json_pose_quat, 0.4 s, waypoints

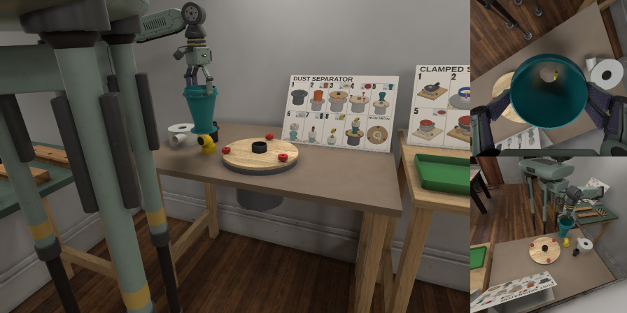R 489 -286 261, -1 1 -100, 88 47 0, 114. Base. Camera -527 -283 437, 91 -10 -40, -13 -99 -5
{"arm": {"position": [0.489, -0.286, 0.261], "rotation": [0.006, -0.514, -0.858, -0.001], "gripper": 0.114}, "base": [0.000, 0.000, 0.000]}

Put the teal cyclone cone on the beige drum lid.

{"arm": {"position": [0.457, -0.429, 0.248], "rotation": [0.002, -0.514, -0.858, 0.002], "gripper": 0.105}}
